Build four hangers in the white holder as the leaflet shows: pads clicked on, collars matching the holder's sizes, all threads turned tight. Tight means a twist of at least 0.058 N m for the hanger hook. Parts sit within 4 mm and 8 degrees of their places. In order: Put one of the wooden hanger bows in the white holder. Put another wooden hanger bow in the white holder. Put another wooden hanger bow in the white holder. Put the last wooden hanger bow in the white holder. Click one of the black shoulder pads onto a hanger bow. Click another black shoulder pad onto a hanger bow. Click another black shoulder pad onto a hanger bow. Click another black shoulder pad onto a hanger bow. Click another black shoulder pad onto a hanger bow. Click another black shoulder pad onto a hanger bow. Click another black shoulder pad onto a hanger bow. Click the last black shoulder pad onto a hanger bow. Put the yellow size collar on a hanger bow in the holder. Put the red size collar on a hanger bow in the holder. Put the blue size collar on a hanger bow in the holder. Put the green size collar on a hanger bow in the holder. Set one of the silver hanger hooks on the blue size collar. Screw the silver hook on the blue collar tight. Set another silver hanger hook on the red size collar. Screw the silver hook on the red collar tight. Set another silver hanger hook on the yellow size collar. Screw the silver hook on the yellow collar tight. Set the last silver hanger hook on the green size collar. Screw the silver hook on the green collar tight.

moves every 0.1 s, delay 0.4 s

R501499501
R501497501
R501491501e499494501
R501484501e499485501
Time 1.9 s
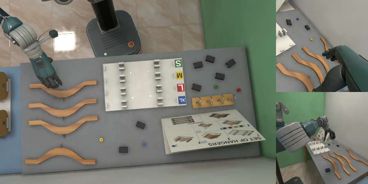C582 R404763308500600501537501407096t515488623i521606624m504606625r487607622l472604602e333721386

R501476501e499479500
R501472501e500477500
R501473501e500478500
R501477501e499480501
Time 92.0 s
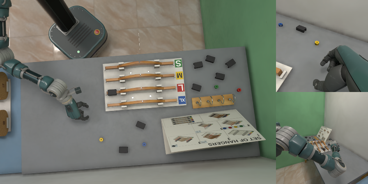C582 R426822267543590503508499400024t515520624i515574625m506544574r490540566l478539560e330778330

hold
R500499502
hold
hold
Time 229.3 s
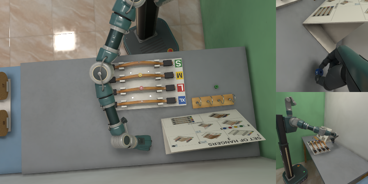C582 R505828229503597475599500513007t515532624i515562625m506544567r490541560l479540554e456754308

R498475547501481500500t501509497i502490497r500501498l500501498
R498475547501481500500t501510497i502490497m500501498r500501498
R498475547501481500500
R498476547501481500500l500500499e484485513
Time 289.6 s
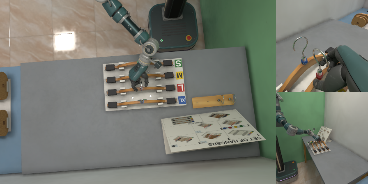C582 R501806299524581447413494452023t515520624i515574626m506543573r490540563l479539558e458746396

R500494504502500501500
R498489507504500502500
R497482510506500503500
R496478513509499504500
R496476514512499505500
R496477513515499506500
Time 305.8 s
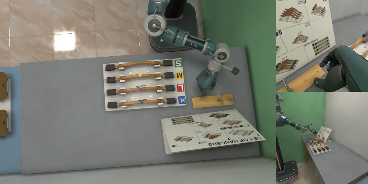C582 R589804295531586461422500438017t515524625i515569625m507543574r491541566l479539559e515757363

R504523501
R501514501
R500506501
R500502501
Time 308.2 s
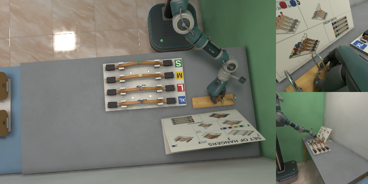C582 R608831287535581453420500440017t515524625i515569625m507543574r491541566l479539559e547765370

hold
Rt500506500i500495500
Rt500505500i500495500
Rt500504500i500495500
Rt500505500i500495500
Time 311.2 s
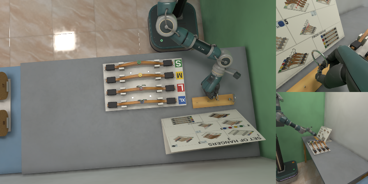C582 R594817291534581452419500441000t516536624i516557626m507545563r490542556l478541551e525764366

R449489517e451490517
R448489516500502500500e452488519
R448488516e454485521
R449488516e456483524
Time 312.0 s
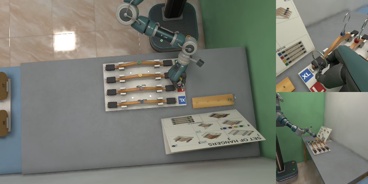C582 R549808303533581452417501444000t516536624i516557626m507545563r490542556l478541551e481757377

R448488516500501500500e466471534
R449489517500501500500e470470535
R455492515500501500500e476473532
R463497512
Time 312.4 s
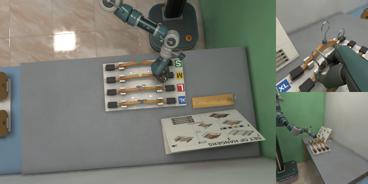C582 R527803309532581452417500445000t516536624i516557626m507545563r490542556l478541551e464748389

R475502508
R487505504500501501500
R496505502
hold
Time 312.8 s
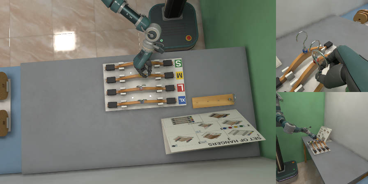C582 R506799315532581451416500446000t516536624i516557626m507545563r490542556l478541551e451737403

hold
hold
hold
R502500501499502500500
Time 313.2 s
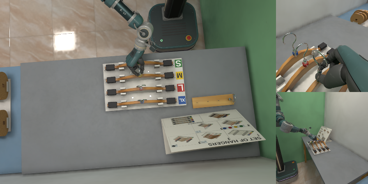C582 R499801317531582451415500447000t516536624i516557626m507545563r490542556l478541551e449734407

R503501501499505501500
R504503501499507502500
R503504501499508502500
R502505501499506501500
R501505501
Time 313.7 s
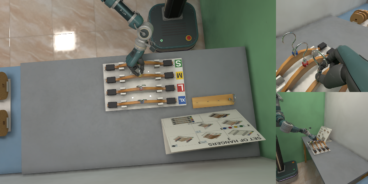C582 R499801317530581450415500448000t516536624i516557626m507545563r490542556l478541551e449734407

R501506501
R501505501
R501503501
R501502501
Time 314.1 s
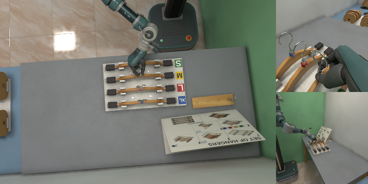C582 R499803317524581447410497456000t516536624i516557626m507545563r490542556l478541551e451738404

hold
hold
Rt501511497i502489496r500501499
Rt500504499i500496499r500501500
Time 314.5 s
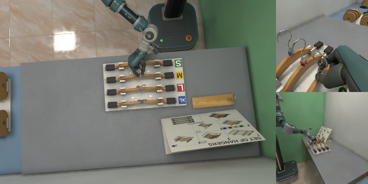C582 R499805317523581447410497457000t516536624i516557626m507545563r490542556l478541551e452739404

Rt500499500i500501500r500499500
Rt500499500r500499500
Rt500498500i500502500
Rt500498500i499502500
Rt500495500i499507500m500500502r500500502l500499501
Rt500490500i499511500m500501504r500499504l500499504
Rt500488500i500513500m500500505l500499503
Rm500497505r500499506l501499506
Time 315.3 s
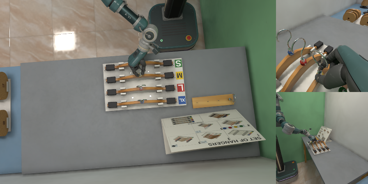C582 R499806317523581447410497457004t516533625i516559626m507545563r490542556l478541551e452740404

Ri500504499m499497505
Rm499499505r500500504l501499504
Rm500501504
Rm500501502r500500502
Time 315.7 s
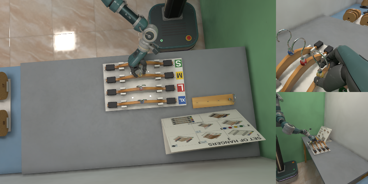C582 R499806317523581447410497457018t515525625i515569626m507545567r490541560l478540554e452740404

Rm500501501
Rm500500501
R500498502
R499494505502500501500
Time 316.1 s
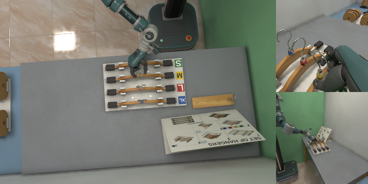C582 R499806317523581447410497457024t515520625i515574625m506543573r490540564l479539559e452740404

R498488508504499502500
R497482510506499503500
R497478512509498504500
R496477513512498505500
R497477513514497506500
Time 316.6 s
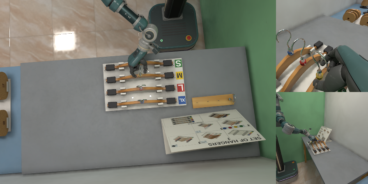C582 R499805318523582447410497457024t515520625i515574625m506543574r490540566l479539559e452739404

R498476509516497507500
R501475505516497507500
R506474498516496507500e507495481
R511474494516496507500e512498473
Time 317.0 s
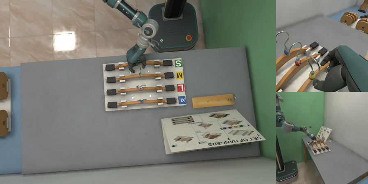C582 R497797322519589458411498454024t515520625i515574625m506543574r490540566l479539559e449734406

R523480492514497507500e519504464
R533490493511498506500
R534496494509498505500
R528498496507499504500
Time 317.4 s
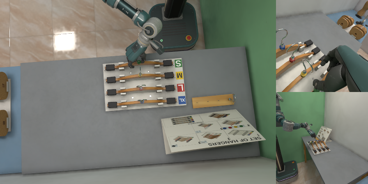C582 R496787325511597480414499450024t515520625i515574625m506543574r490540566l479539559e451731401

R516498499
hold
hold
R500500501
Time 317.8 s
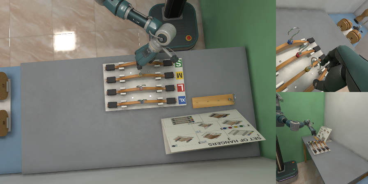C582 R507782322502600497416500446024t515520625i515574625m506543574r490540566l479539559e460734386

hold
hold
R502500501
hold
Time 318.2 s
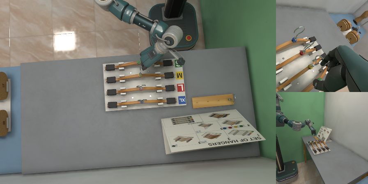C582 R511782322500600500416500446024t515520625i515574625m506543574r490540566l479539559e463735383

R501500501
hold
hold
hold
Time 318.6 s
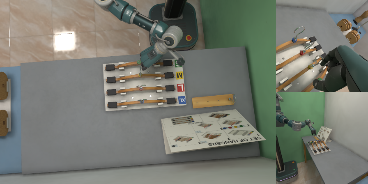C582 R511782322500600500416500446024t515520625i515574625m506543574r490540566l479539559e463735383

R500507497
R499513492
R498514488
R495510486
R491505488
R486501493
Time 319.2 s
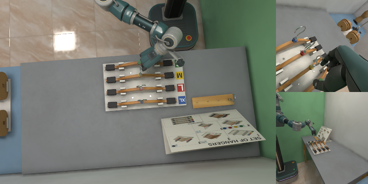C582 R511784320500600500416500446024t515520625i515574625m506543574r490540566l479539559e464735382

R484498500
R484499505
R488499511
R493499515
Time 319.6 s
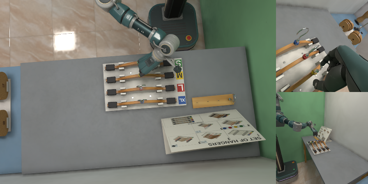C582 R508788315500600500416500446024t515520625i515574625m506543574r490540566l479539559e465737382

R499499518
R505500518e495496506
R511500514
R515499510i500500501
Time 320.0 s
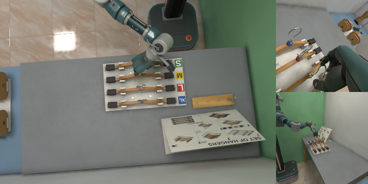C582 R501788317500600500416500446024t515520625i515574625m506543574r490540566l479539559e461735386

R518499504
R518499498i500497500
R515499491
R510499486
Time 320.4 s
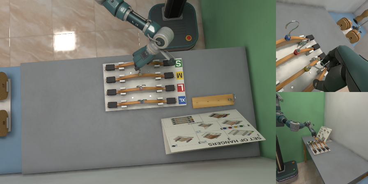C582 R503788323500600500416500446025t515520625i515575625m506543574r490540566l479539559e459734388

R504499484
R497500485
R491500488
R487499492
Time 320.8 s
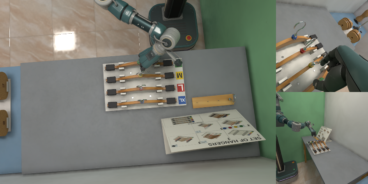C582 R510788321500600500416500446024t515520625i515574626m506543574r490540566l479539559e463736384

R484499498i500501500
R484499504
R487500511i500502500
R491500515
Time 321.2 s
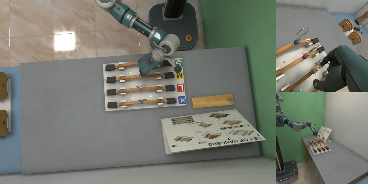C582 R508788315500600500416500446023t515520625i515572625m506543574r490540566l479539559e465737382

R498500518
R504499517
R510499515e499498501
R515499511e503499496
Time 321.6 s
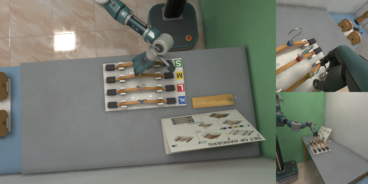C582 R502788317500600500416500446024t515520625i515574625m506543574r490540566l479539559e461735386

R518499505i500498500
R518499499
R515500492i500497500
R511500487
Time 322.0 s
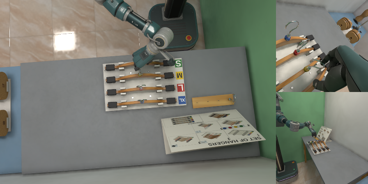C582 R503788323500600500416500446025t515520625i515576626m506543574r490540566l479539559e459735389

R505499484
R499499484
R492499487
R487500492i500501500
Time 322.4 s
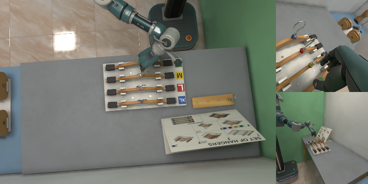C582 R510788321500600500416500446024t515520625i515574626m506543574r490540566l479539559e462736384

R484499498
R484500503i500502500
R487499509
R490499514
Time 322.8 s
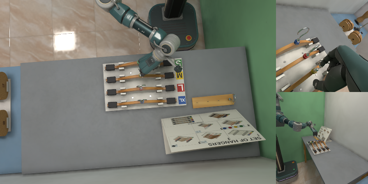C582 R508788315500600500416500446023t515520625i515572625m506543574r490540566l479539559e465737382

R496500518
R503500518
R510499516
R515499512e502500497
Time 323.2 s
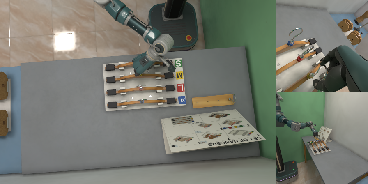C582 R502788316500600500416500446024t515520625i515573625m506543574r490540566l479539559e461735385

R518500505e505500492
R518499500
R515499494500496500500
R511500490500491500500i500498500
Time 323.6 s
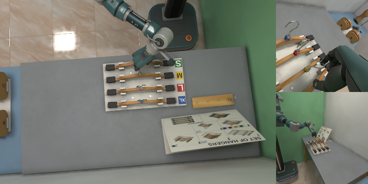C582 R503788323501600500416500446025t515520625i515575626m506543574r490540566l479539559e459735389

R503500488500485500500
R496499488500482500500
R489499490500481500500
R484499493499481500500i500501500
